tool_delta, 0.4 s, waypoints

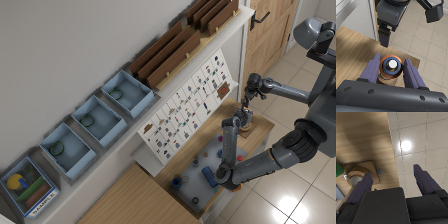R 277 1571 985, 0 100 0, 68 0 73, 94. L 226 1489 857, 33 71 63, 89 0 -46, 51. Base. Camera 1694, -14 85 51, 99 16 0

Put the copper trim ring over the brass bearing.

R500500500 L499501501500500500516
